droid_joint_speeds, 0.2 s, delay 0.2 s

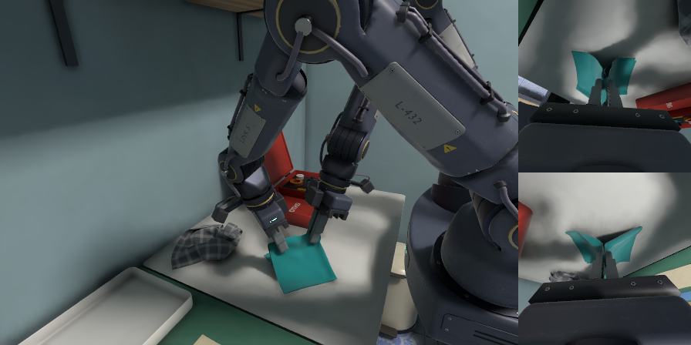R joints -45 50 -6 116 -49 12 40, 370 89 74, 23 25 -94, -74 67 -1, 5. L joints 10 43 12 101 -17 51 -117, 423 148 73, -23 -26 -94, 74 -67 0, 11. Torso joints 537. Base. Camera 190 631 451, 47 -81 -36, -87 -49 -4

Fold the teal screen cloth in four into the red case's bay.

[0.92, -0.46, 0.63, -0.02, 0.27, 0.44, -1.25, 0.96, -0.27, -0.13, 0.06, -0.18, 0.21, 0.07, 0.54, 0.94, 0.000, 0.000, 0.000, 0.00]
